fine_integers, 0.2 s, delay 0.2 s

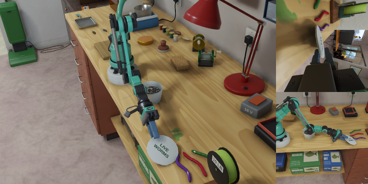R 197 -465 932, 37 -80 -48, 30 -39 87, 14. Camera 303 -1251 1632, -16 82 -55, 99 14 -7
19731,-46465,93208,20046,5535,2015,1414

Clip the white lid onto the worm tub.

20696,-45751,93197,20289,5341,3088,1414
